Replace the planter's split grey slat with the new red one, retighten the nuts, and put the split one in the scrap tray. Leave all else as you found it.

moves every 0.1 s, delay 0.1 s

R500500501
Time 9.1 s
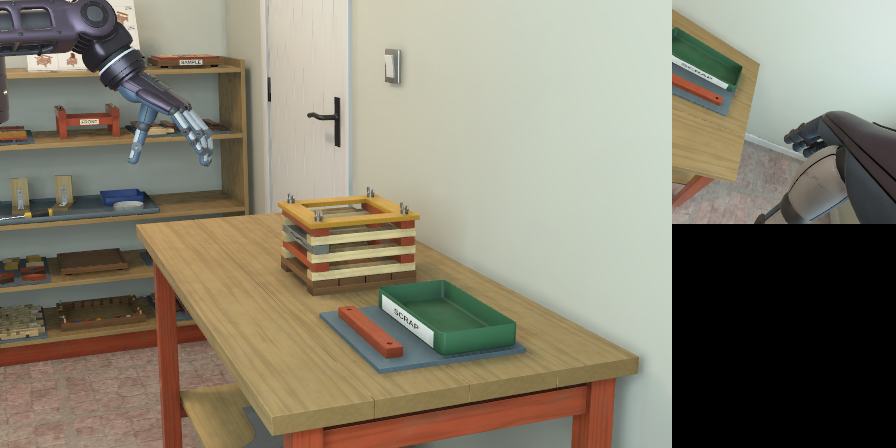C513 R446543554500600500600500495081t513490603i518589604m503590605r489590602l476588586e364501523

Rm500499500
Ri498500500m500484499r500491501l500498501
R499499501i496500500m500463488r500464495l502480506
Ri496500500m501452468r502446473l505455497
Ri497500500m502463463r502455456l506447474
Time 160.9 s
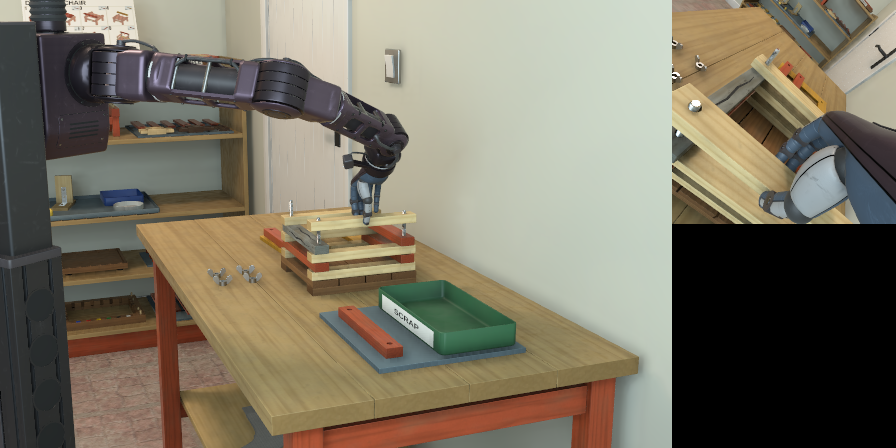C513 R516594692500600500467500595026t513520605i518558605m503558605r490558602l477555592e480526632

R499476500m500498499
R499484500t501512497m500497499
R499492500t501517495i500491498m500496499
Rt502522493i500488497m500494498
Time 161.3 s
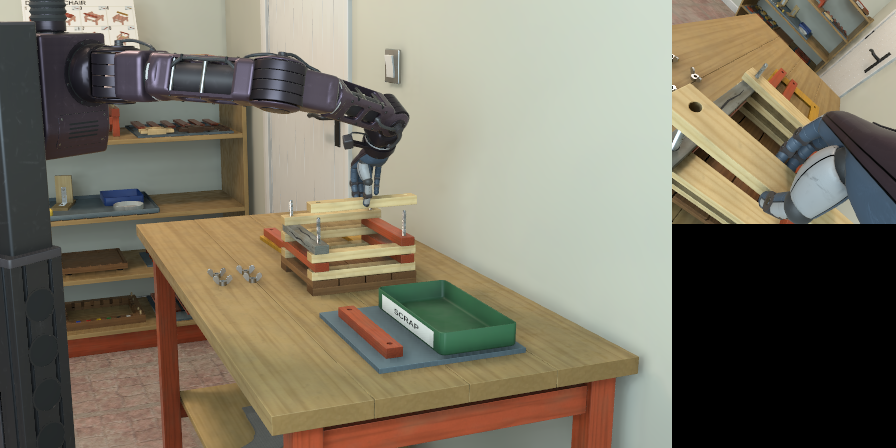C513 R517585692500600500468500595026t513520604i518558605m503558605r489558602l477555592e479524629

Rt501524492
Ri499487496m500493498l500499500
R497500501t501522493
R492499505t501521494i499487497
R484499509t501519494i500488497m501494498
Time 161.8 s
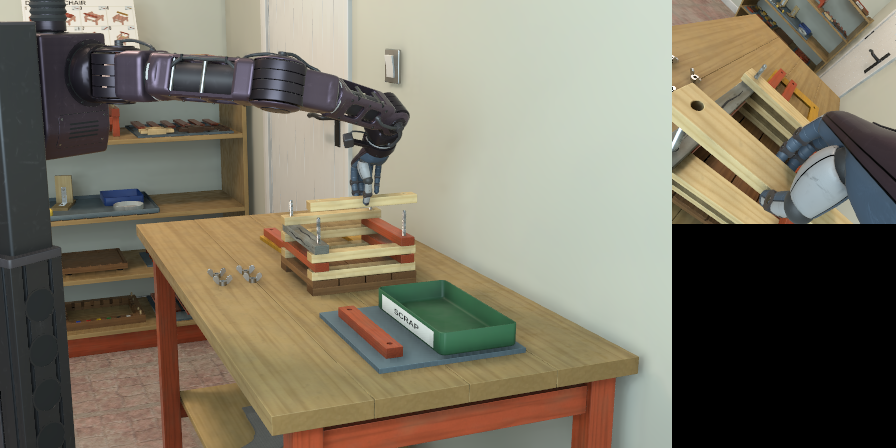C513 R516585692500600500468500595025t513521604i517558605m503558605r489558602l477554592e479524629

R470499517t500518495i500490497m501495498e499497494
R458499524500499500500t500515496i500491498m501496499e498496494
R450499529t499513497i500492498m500496499r500499500e498497496
R446499531t499512497e500500500
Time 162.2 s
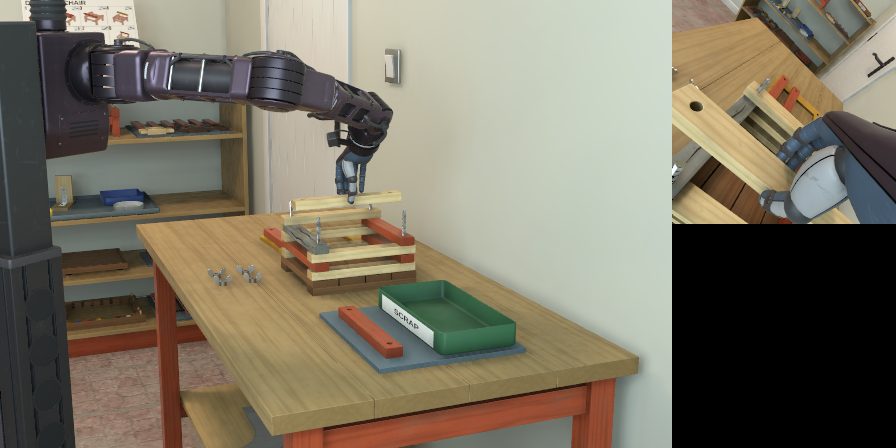C513 R507585698500600500467500595025t513521604i518558605m504558605r489558602l477554592e478523627

R445499531e503499504
R445499531t500513497m500496499
R445499532501499501500t501514497
R445500531t501515496r500498500
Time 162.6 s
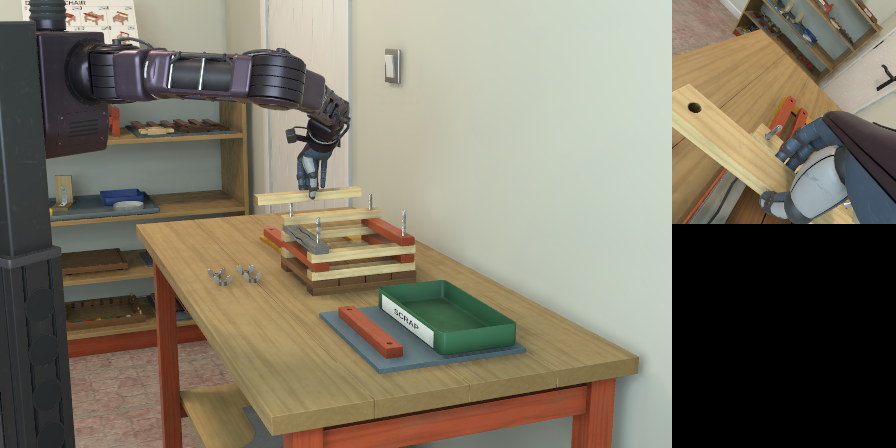C513 R487585710500600500467500594026t512520604i518558605m503559605r489559602l477554592e478522628

R445500531
R445500531e510496532
R446500531i499491498r500497499
R449504530t501516496m500495499
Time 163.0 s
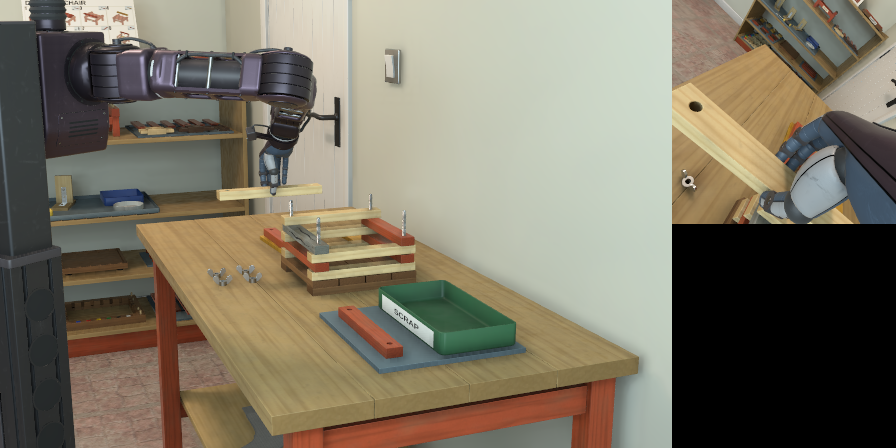C513 R466585722500600500466499594025t513520604i518558605m503559605r489559602l477554592e482522638

R457517524t501517496i500490498
R467532518501500501500
R478546512t500516496
R484555509t500514497i499492498r501498500
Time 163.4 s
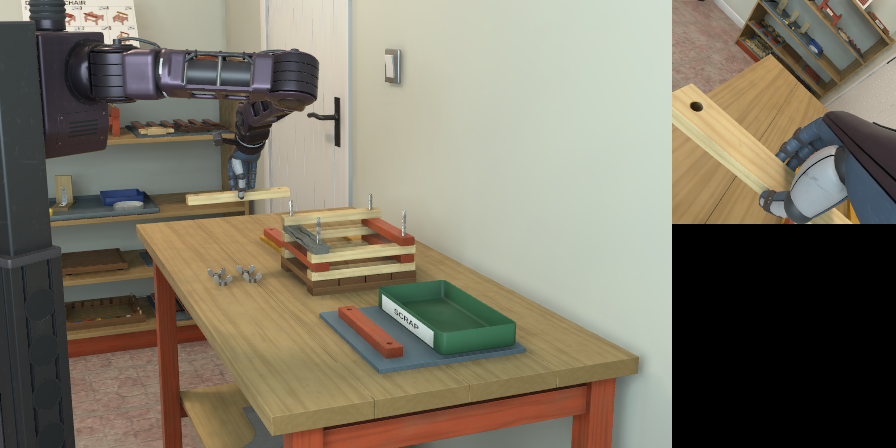C513 R450591732499600501466499594025t513520605i518558606m503558606r489558602l477554592e484525653

R487559507500500500500t500511497i499493498m500497499r501499500
R488560506t499509498i499495499
R491554505t499508498i500495499m500498499
R494547503r500499500
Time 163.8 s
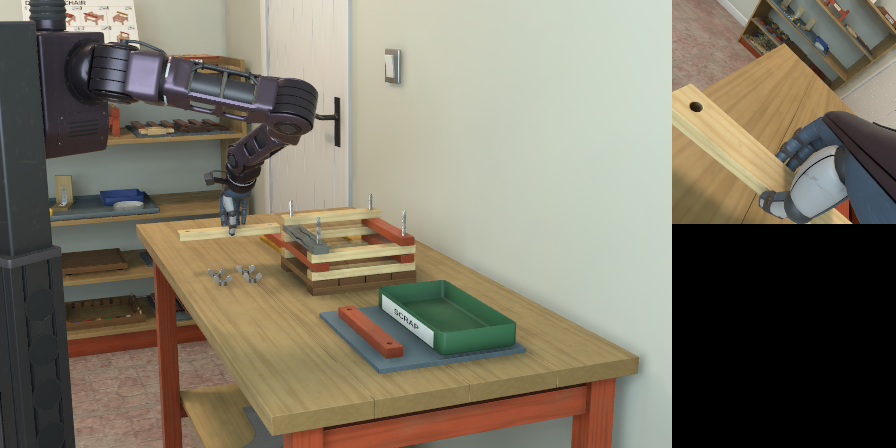C513 R445613735498600501465499594026t513520605i518558605m503558606r490558602l477554592e482539661

R497531501
R499519500t500507499i500496499
Rt500502500i500499500m500499500r500499500
Rt500499500i500501500m500501500r500501500l500501500
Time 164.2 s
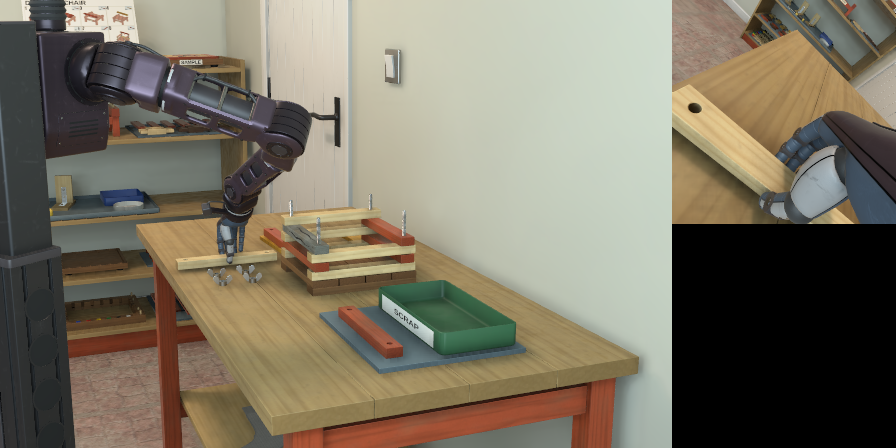C513 R443627736498600501465499594026t512519605i518558606m503559605r490559602l477554592e479548664

Rt500497500i500504500m500503500r500503500l500504500
Rt500495500i500505500m500506500r500506500l500506500
Rt500490500i500510500m500510500r500510500l500512500
Rt500493500i500508500m500508500r500508500l500512500
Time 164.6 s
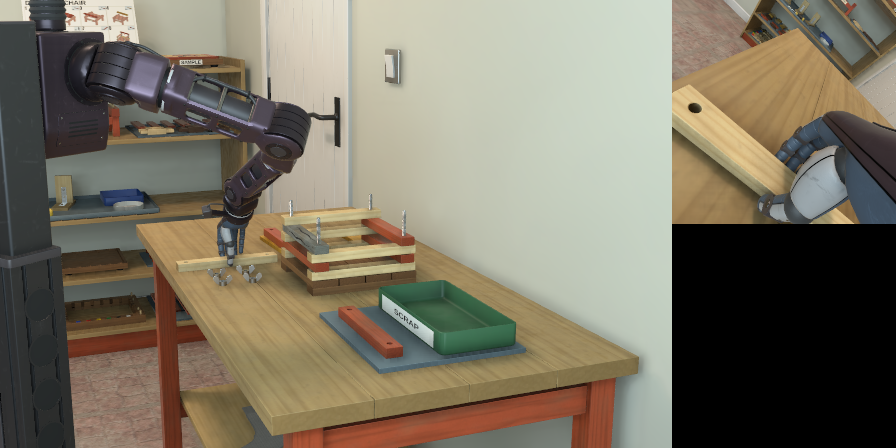C513 R443628736499600501466499594032t512517605i518561606m503561605r490561602l477557592e479548664

hold
R499500500i500501500l500506500
hold
hold
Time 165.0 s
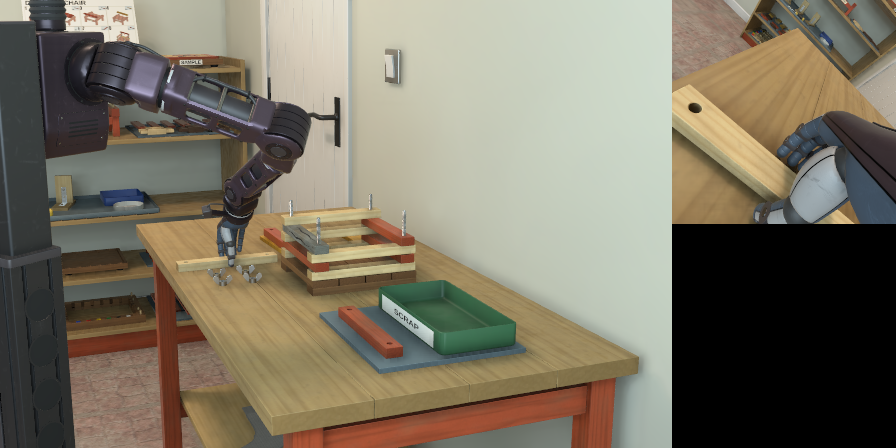C513 R443628736499600501466499594047t512510605i518569606m503569606r490569602l477571592e479548664

hold
R499492500
R500483500
R504469500e508476497
R509459500
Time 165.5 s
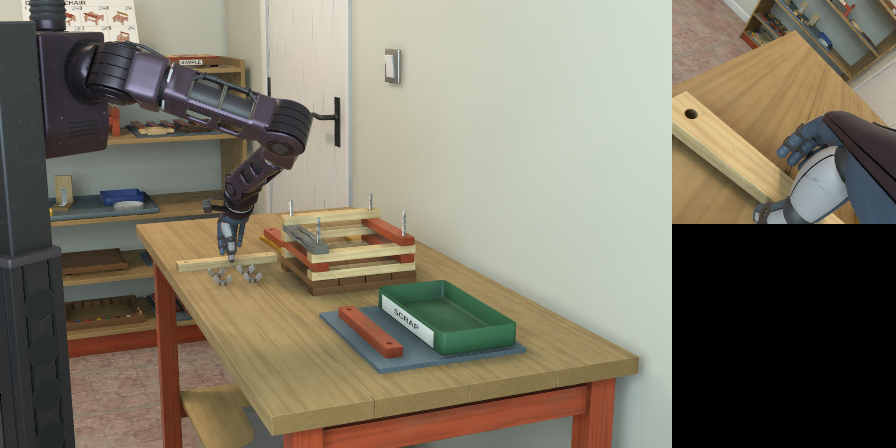C513 R443624736499600501466499594047t512509605i518568606m503569606r490569602l477571592e480547664

R516450500
R521447500
R525445500
R526445500
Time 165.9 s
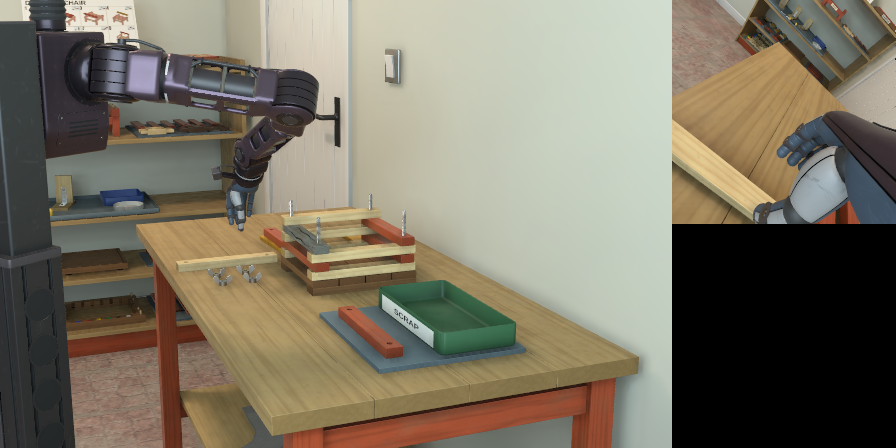C513 R450605736499600501466498594047t512509605i518568606m503569606r490569602l477571592e483533661

R530450500
R535460501
R545475501499501500500
R553488501499501499500
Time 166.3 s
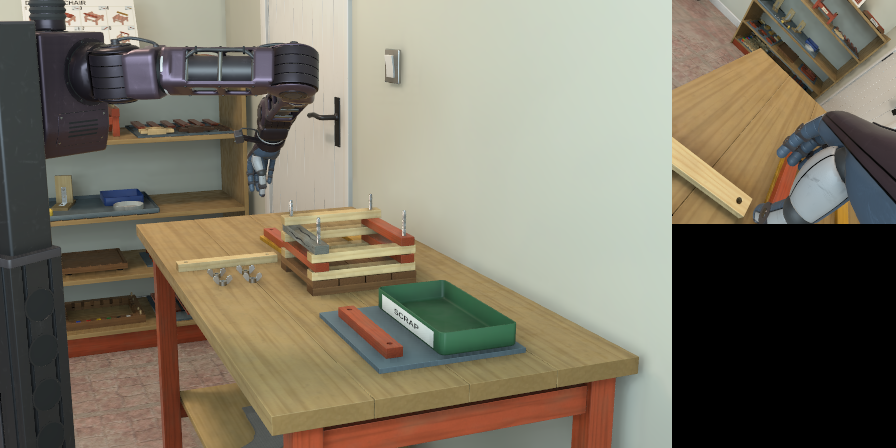C513 R463587736499600501466498594047t512509605i518568606m503569606r490569602l477571592e484520654

R558497501
R560500501
R559501501500501499500
R555503500e501507514
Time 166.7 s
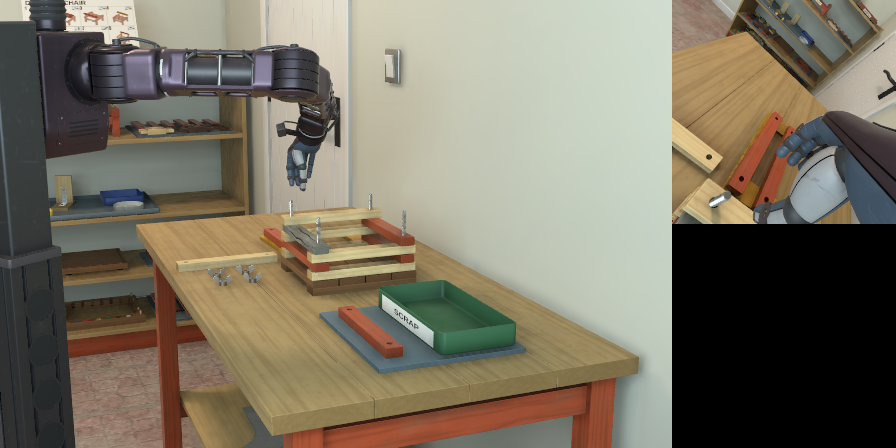C513 R486586735499600500467500594047t512509605i518568606m503569606r490569602l477571592e484522652

R542512500
R527520500
R513524500
R504521500
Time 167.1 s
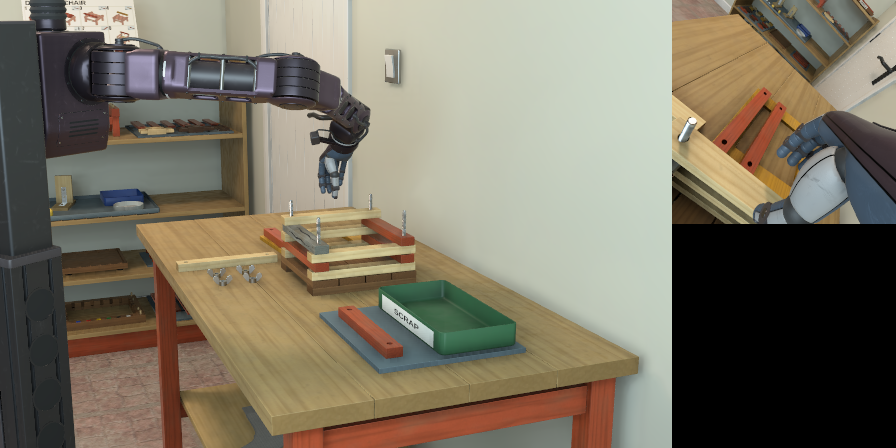C513 R501591735499600500467500594047t512509605i518568606m503569606r490569602l477571592e484525657

R500513500
R498505500
hold
hold
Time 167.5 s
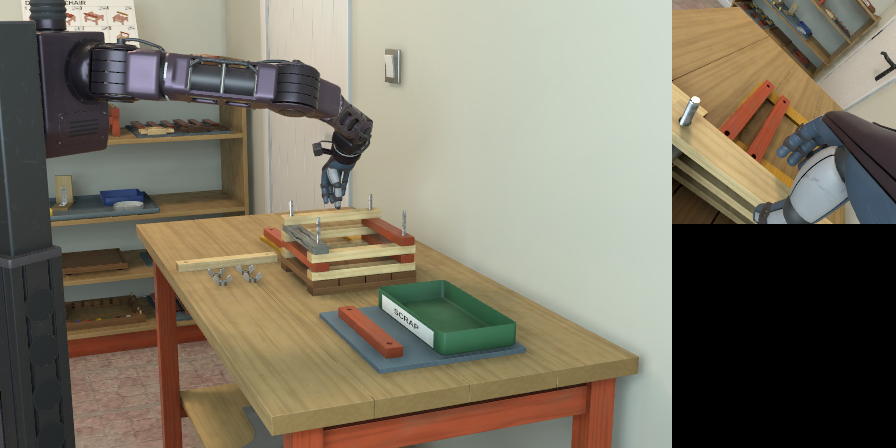C513 R502596735500600500467500595047t512509605i518568606m503569606r490569602l477571592e484529659

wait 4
R498502499
R498506499
R498511499
R499513500t500506500i500494500m501494500r500494500l500496500
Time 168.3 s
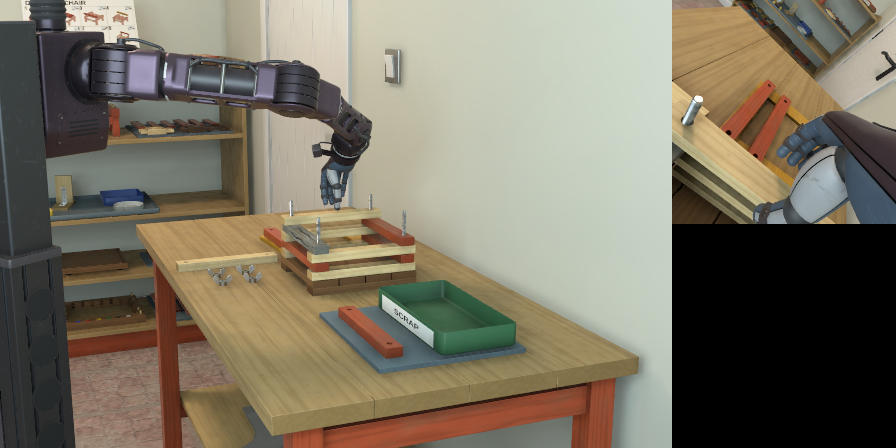C513 R501597735500600500467500595047t512509605i518568606m503569606r490569602l477571592e484529659

R498513500t500504500i500496500m501495500l500494500
R498510500t501513498i500494499m500496499r500494500l499494499
R498506500t500504500i500495500m500495500r500496500l499499499
Rt500504500i500494500m500495500r500495500l499497500
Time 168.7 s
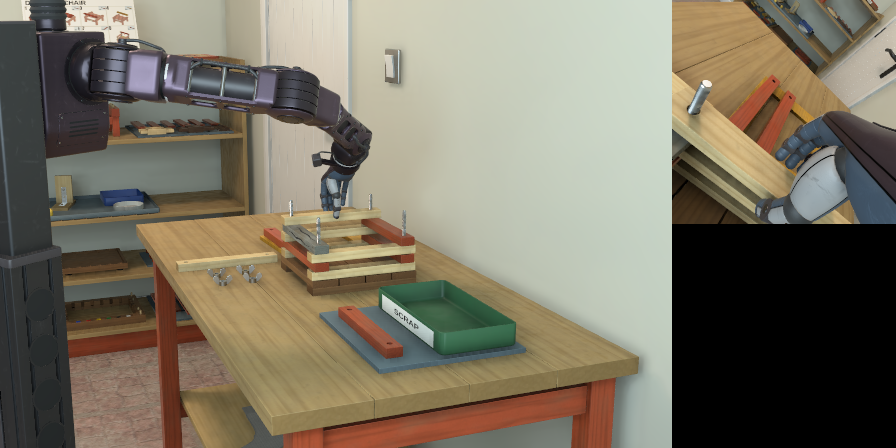C513 R501602735500600500467500595037t513515605i518564606m504564605r490564602l477566592e483532660

Rt500502500r500494500l500494500
Rt500504500i500496500m500495500l500494500
Rt500507499i500495499m500498500r500494500l500492500
Rt502523493i499487496m500494498r500496499
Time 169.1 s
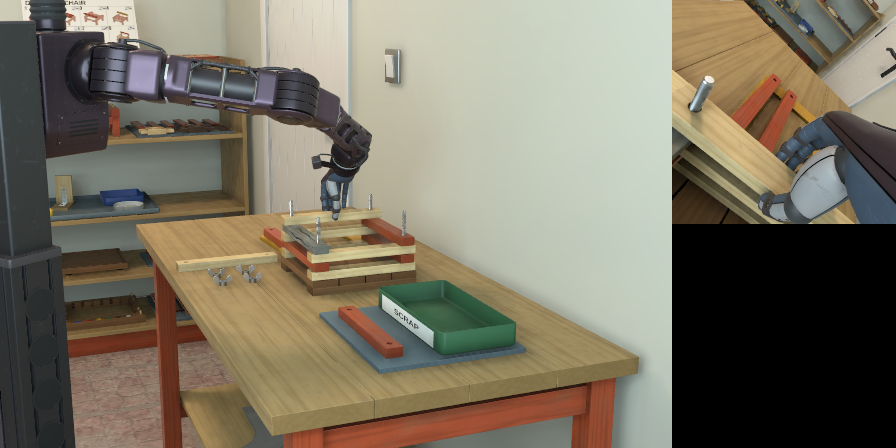C513 R501602735500600500467500595028t513518604i518559606m504559605r490559603l477560592e483532660

Rt504536484i499480493m500491496r500494498
R499497499t504533486i499483494m500492497r500493498
R499493499t503530488i500482494m500491497r500494498l500498500
R499485500t503526490i500484495m500492497r501495498
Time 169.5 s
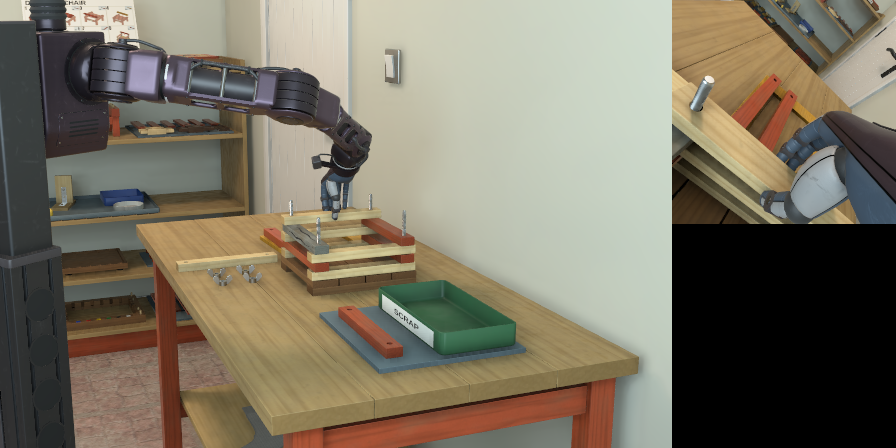C513 R501602735500600500467500594024t513521604i517557605m503558605r489558603l477555592e483532660

R499476500t502521493i500487496m500494498r501495499
R499470500t501516496i499490498m500496499r501497499e502483494
R499467500t500512497i499492498m500497499r500498499
R498470499t500509498i499494498m500498499
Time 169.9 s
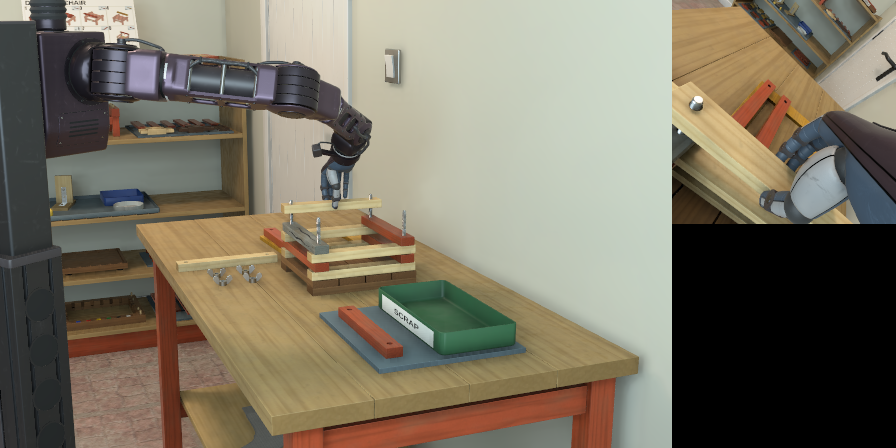C513 R501595735500600500467500594025t513520604i518558605m503558605r490558603l477554592e484528658

R499476499t500507499i500495499m500498500
R498484500t500507499r500499500
Rt501512498i500493499m501497500
Rt501518496i500490498m501496499r500499500
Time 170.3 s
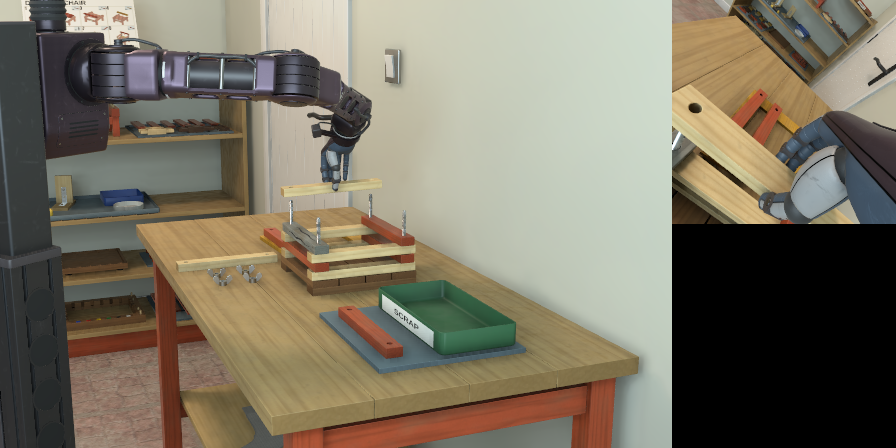C513 R501586735500600500467500595026t512519605i518558605m503558605r489558602l477554592e484524656

Rt501516496i500491498r500498499
Rt500512497i500492498m500497499
R498499500t500508498i499494499m500498499
R491499502t500506499i499495499r500499500
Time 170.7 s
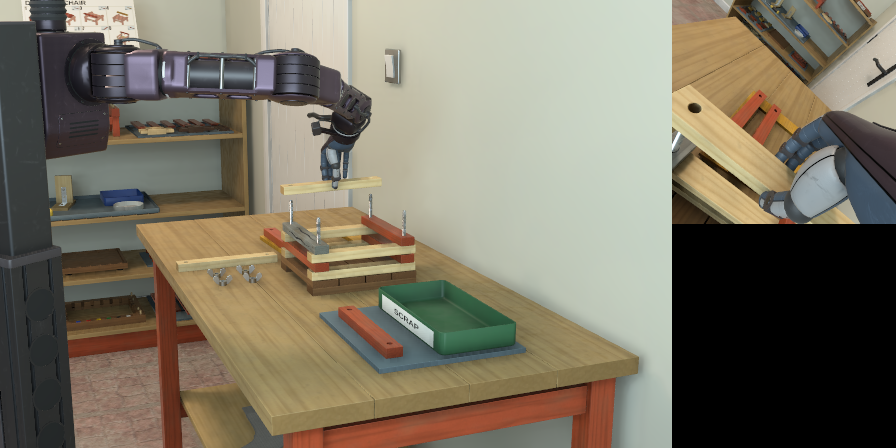C513 R501585735500600500467500595025t513520605i518558606m504558606r489558602l477554592e484524656

R481499504t500506499i500496499m500499499
R464500507t500507499
R450500510t500509498i500495499e501491499
R440500512500500501500t501512497i500494498m500498499e499489504
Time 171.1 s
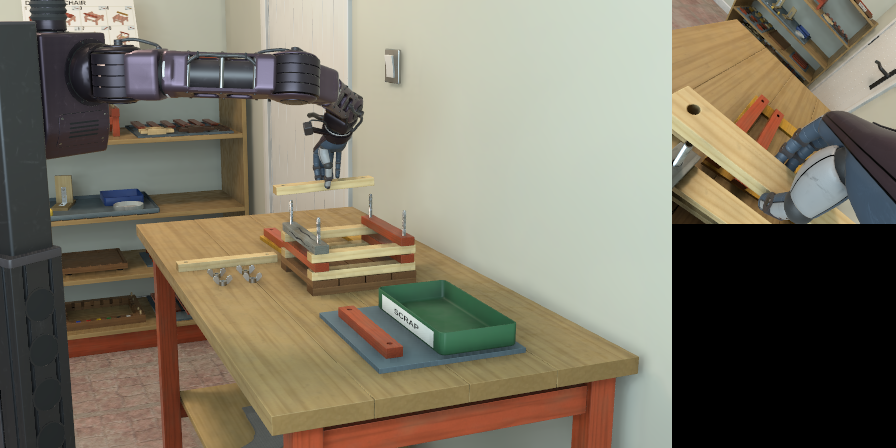C513 R495585737500600500467500595027t512519605i518558606m504558605r489558602l477554592e484523655

R437501514t501514496i499492498m500497499e500489510
R439509513t501515496m500496499r500498500e500494516
R443517512500499501500t501517495i499489497m500495499e499498522
R448530510t501520495i500488497r501497499e498505528
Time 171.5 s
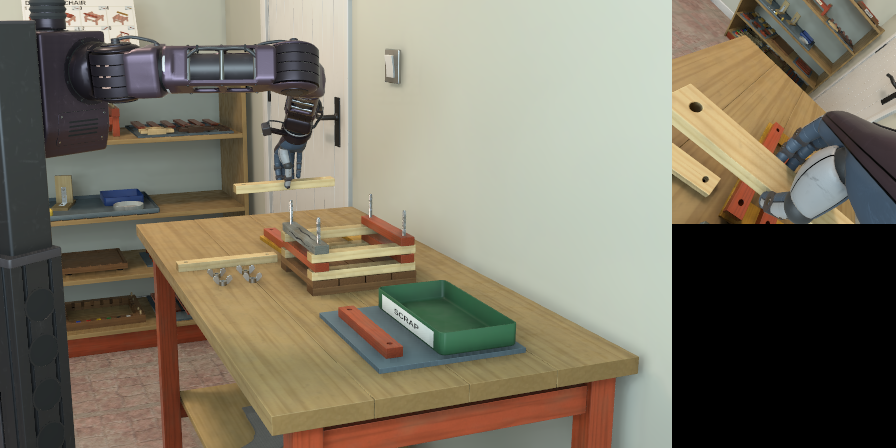C513 R473586742500600500467500595026t513520604i517558606m504558605r489558602l477554592e484519659

R452539510t501520494r501496499
R455545510t501519495
R456547509t501517495i500489497r500497499
R458548508t500515496i500490498m500496499r500498499
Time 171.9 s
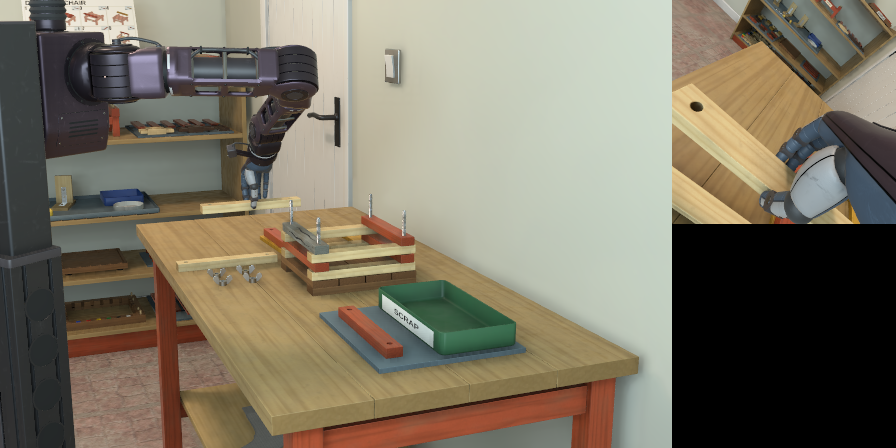C513 R454600746499600500466500594025t513520604i518558606m504558605r490558602l477554592e483524670

R461547508t500513497i500491498
R471545506t500512497i499492498m500497499
R482541504t500511497r500499500
R492531502t500510497i499493498m500498499
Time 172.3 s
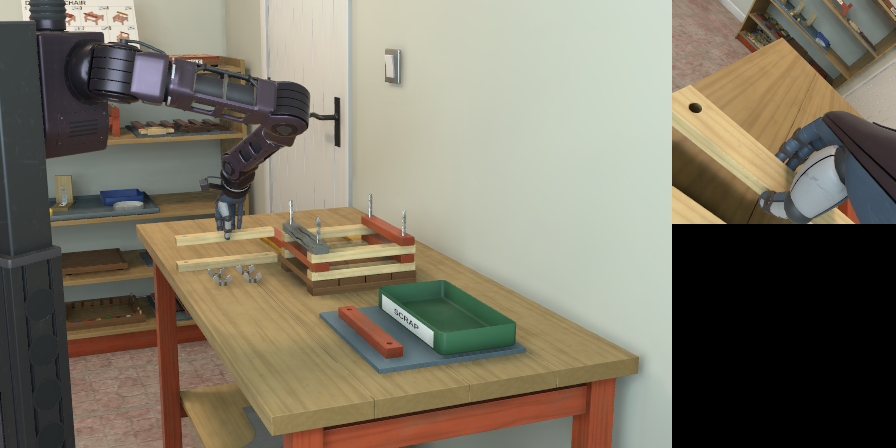C513 R440618749499600500466500594025t513520604i518558606m503558605r490558602l477554592e479541678

R497519500t500507499i500495499
Rt500503500i500498500m500499500r500499500
R500502500t500499500i500501500m500501500r500501500l500501500
Rt500498500i500504500m500504500r500503500l500504500
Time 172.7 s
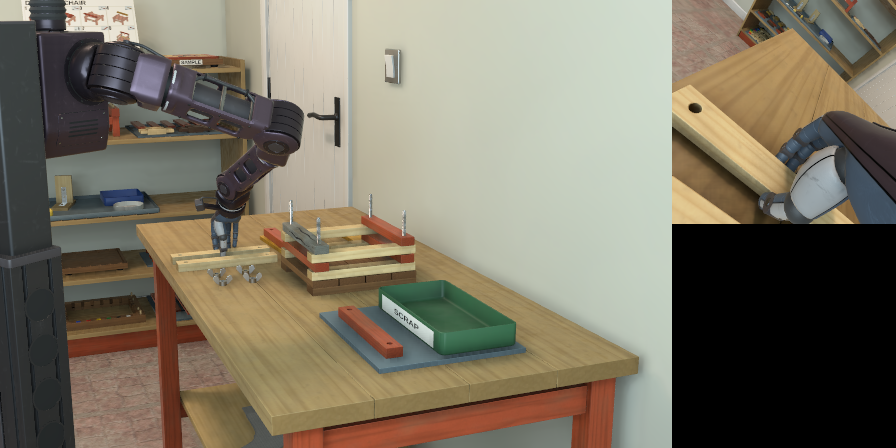C513 R438628750499600500467500594027t513519605i517558606m503558605r490558602l477554592e476548679

Rt500496500i500506500m500506500r500506500l500506500
Rt500490500i500511500m500510500r500510500l499515500
Rt500492500i500508500m500507500l500514500
Rt500495500
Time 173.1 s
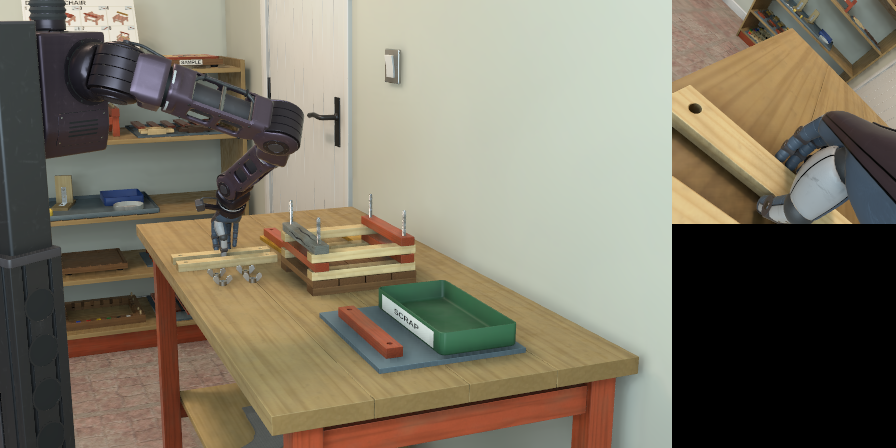C513 R438627750499600500467500594037t512514605i517564606m503564605r490564602l477560592e476548680

hold
hold
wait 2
R499492500
R500483499500501500500
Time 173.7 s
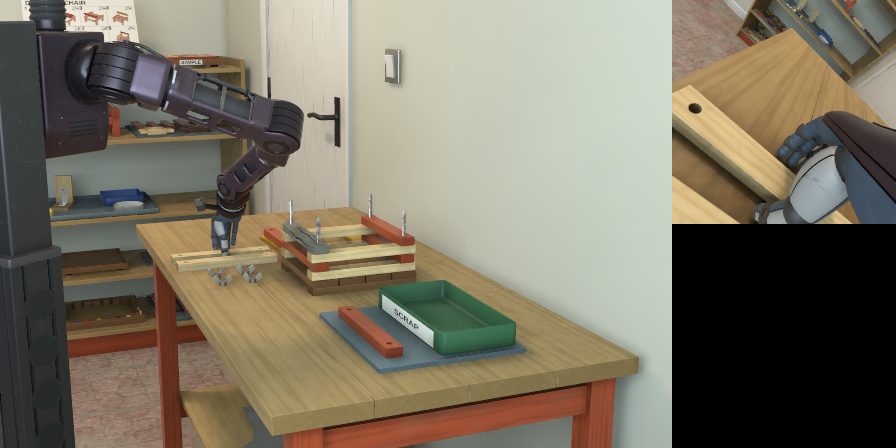C513 R438627750499600500467500594047t512509605i517569606m503568605r490569602l477571592e476548679

R505470495500505500500
R511462489500511500500
R520456481500519500500e514480466
R527454475499525500500e513480459
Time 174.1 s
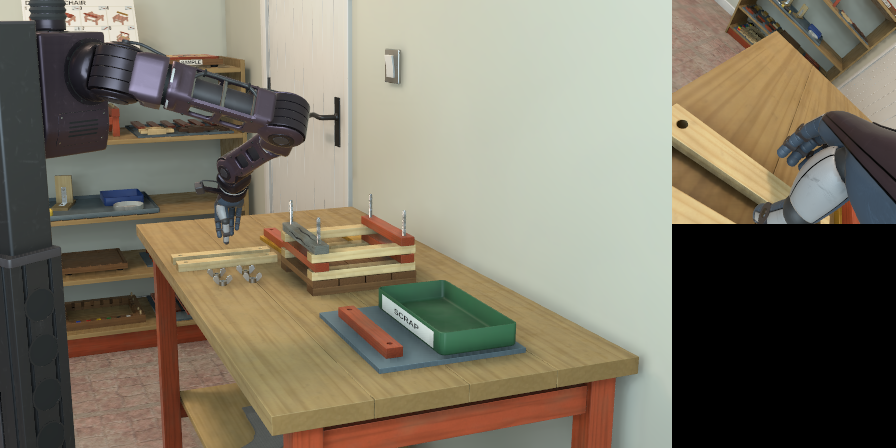C513 R441616747499600500476499597047t512509605i517569606m503568605r490569602l477571592e479544675

R530453472499529500500e510481457
R530454472499529500500e507481458
R530454472500530499500e505479461
R531456472500530499500
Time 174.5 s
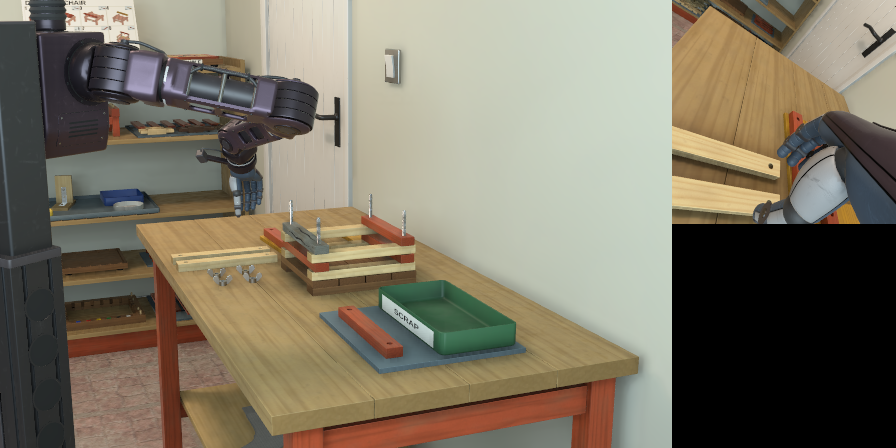C513 R453598737499600500512500599047t512509605i517569606m503568605r490569602l477571592e483537659

R533466471499532500500
R536477469499533500500
R538489467499535500500
R539496465499537499500
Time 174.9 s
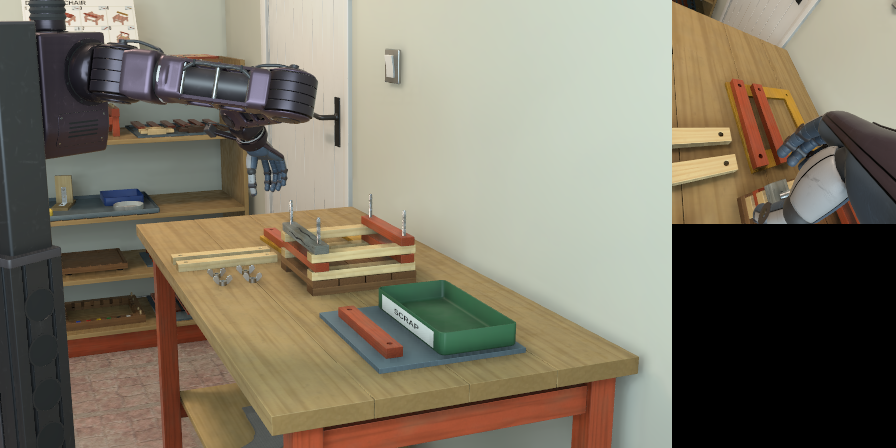C513 R466586725499600501552500585047t512509605i517569606m503568605r490569602l477571592e483530646

R540499465499538499500
R538502466499536500500
R534506471500532500500
R527513476499526500500
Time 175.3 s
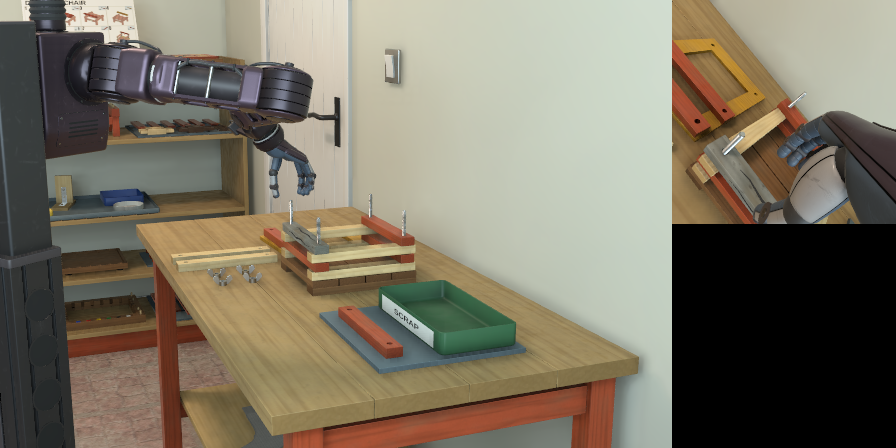C513 R481586711499600501586500551047t512509605i517569606m503568605r490569602l477571592e481529636

R517523485499516499500
R508531493499508499500e501506503
R501531498
R499524500
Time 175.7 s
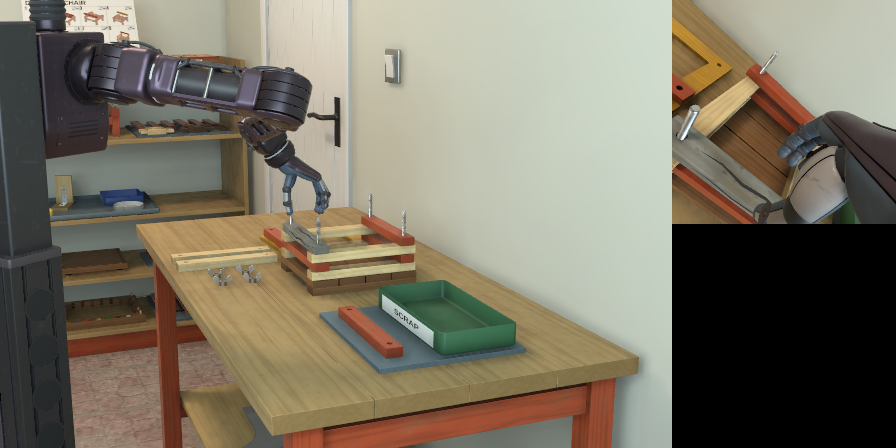C513 R487595706500600500595500533047t512509605i517569606m503568605r490569602l477571592e480530634

R499514501
hold
hold
hold
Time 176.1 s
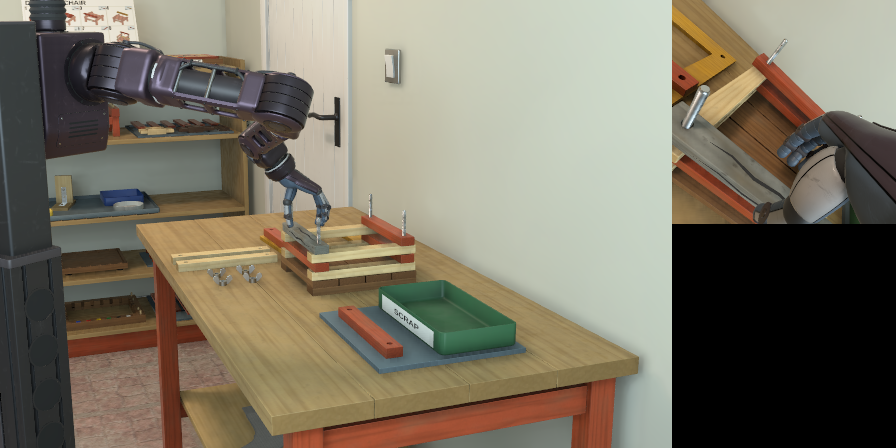C513 R487600706500600500595500532047t512509605i517569606m503568605r490569602l477571592e480532636

R499503500
R499507500
R499512500
R498513500t500507500i500495500m500494500r500494500l500494500
R499513500t500513500i500489500m500488500r500488500l500488500
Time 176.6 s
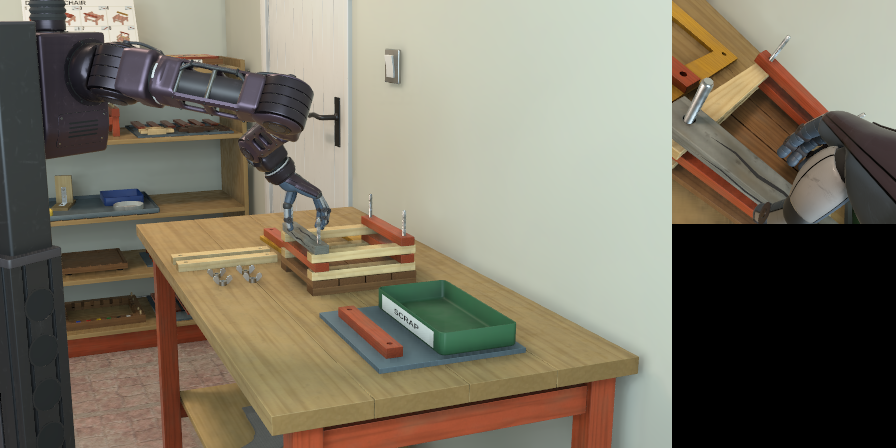C513 R487602706500600500595500533047t512509605i517569606m503568605r490569602l477571592e480533637

R499511500t500512500i500488500m500489500
R499506500t501510498i500494499m500497499r500494500l500495500
Rt502523493i500489497m500495498r500496499l500497500
Rt503530488i500487495m500493497r500496499
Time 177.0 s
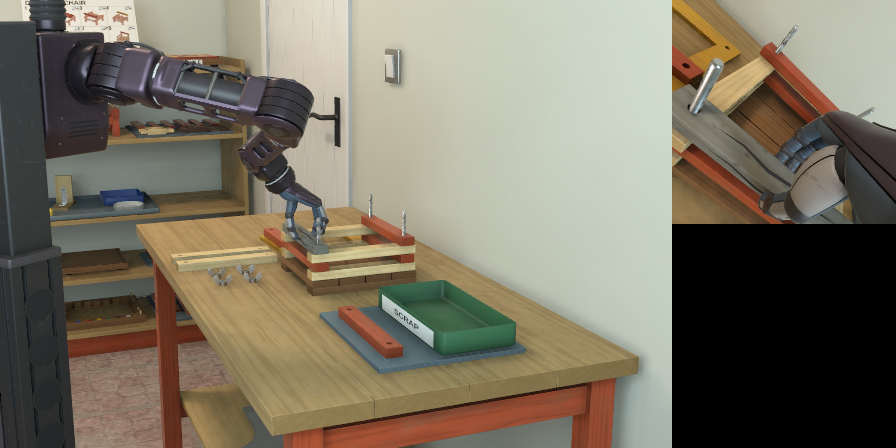C513 R487607706500600500595500533027t512519605i517559606m503559605r490559602l477560592e480535638

Rt504533486i499483494m500490497r500494498
Rt504532485i499482494
Rt503531487i499483495
R500500500t503528488i500485495m501491497r501495499
Rt502524491i500487497m501492498
Rt502521493i500489497m501494498r501496499
R500501501t501518494i500490498
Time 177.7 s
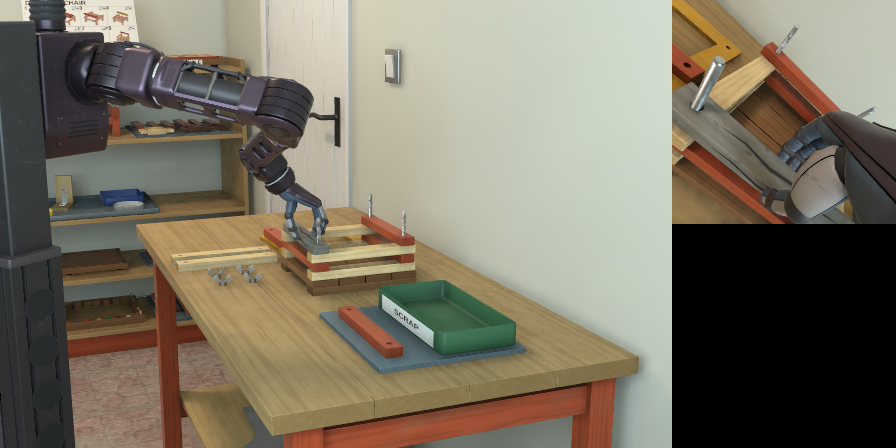C513 R487607705500600500594500533025t513522604i517559605m504559605r490559602l477558592e480535637

Rt501516495i500491498m500495499
Rt501515496i500492498r500497499
Rt501514496i500493498m500496499
Rt501516495
Rt501518495i500492498m500495499
R499498500t502523492i500489497m500494498
R499495500t503528489i499486496m500492497r500496499
R499487501
